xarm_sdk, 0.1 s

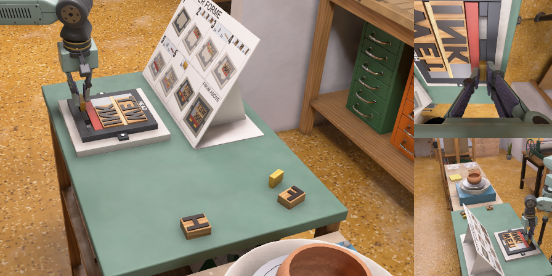R 531 220 75, 1 17 -99, -100 9 0, 13. Base. Camera 253 -916 713, 41 73 -55, 88 -47 4
arm.set_servo_cartesian([531.1, 220.2, 75.1, 180.0, 9.6, -94.9])
arm.set_gripper_position(92)
base.move(0.0, 0.0, 0.0)

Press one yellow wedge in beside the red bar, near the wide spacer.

arm.set_servo_cartesian([531.5, 220.0, 72.6, 180.1, 6.6, -94.9])
arm.set_gripper_position(2)
base.move(-0.2, -0.1, 0.0)
